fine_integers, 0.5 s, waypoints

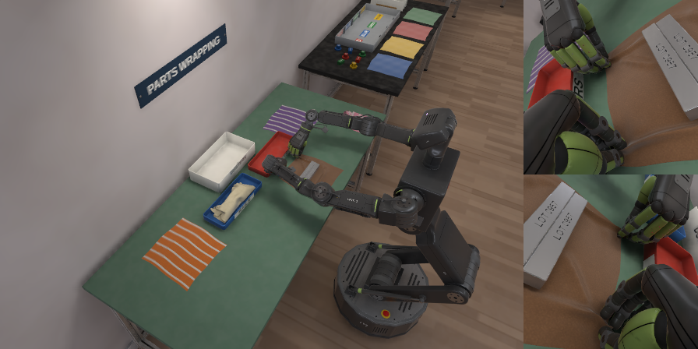R 637 -107 14, 1 1 -100, 18 98 1, 5, tips 14 39 122, 21 61 124, 4 57 124, -13 57 121, -27 60 109. L 644 70 16, 1 -7 -100, -16 98 -7, 0, tips 14 -41 125, 24 -52 126, 5 -46 124, -13 -47 122, -27 -49 109. Base. Camera 32 1225 1407, 37 -58 -73, -85 -52 -1
63679,-10652,1383,2782,31204,219,461,1433,3916,12180,2059,6058,12449,412,5698,12390,-1252,5715,12126,-2742,5962,10908,64370,6987,1574,-2572,31290,-1039,0,1446,-4122,12495,2352,-5189,12621,465,-4564,12444,-1266,-4716,12176,-2709,-4888,10932,0,0,0

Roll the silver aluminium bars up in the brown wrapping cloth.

63756,-10637,880,2783,31211,329,0,1671,4823,11880,2065,5260,12243,412,5465,12291,-1252,5477,12126,-2740,5705,10908,64354,7027,1178,-2580,31322,-1023,0,1711,-6112,11661,2030,-3899,12116,485,-4204,12233,-1266,-4709,12176,-2717,-4880,10932,-2,3,3
